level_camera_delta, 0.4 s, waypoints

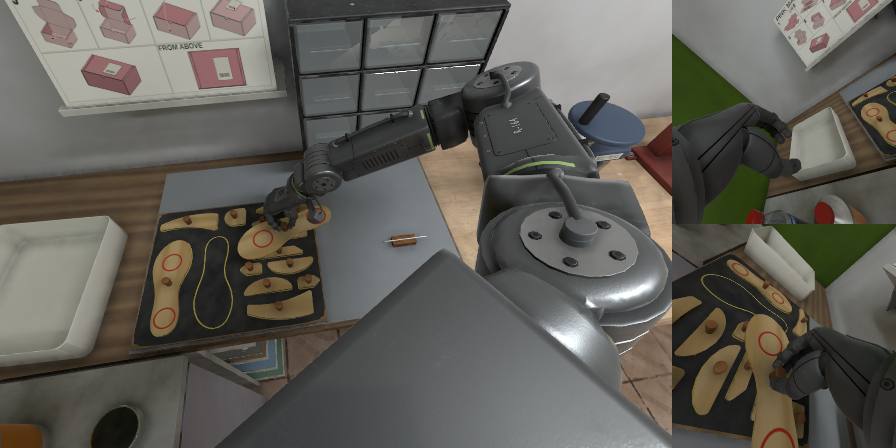R -120 580 386, 1 100 0, -100 1 8, 10, tips 13 26 104, 20 48 105, 5 50 105, -8 35 47, -18 35 43. L -483 318 -23, -14 94 31, 40 34 -85, 30, tips 13 -18 105, 20 -61 106, 6 -61 106, -8 -34 55, -18 -33 50. Base. Head -40 56. Camera 682, 0 83 56, 100 0 0

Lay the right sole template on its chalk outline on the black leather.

R413499450499415501490t501507498i499496498m500497499r500500500l500500500 L500500500500500500501t500500500i500499500l500500500 E501500
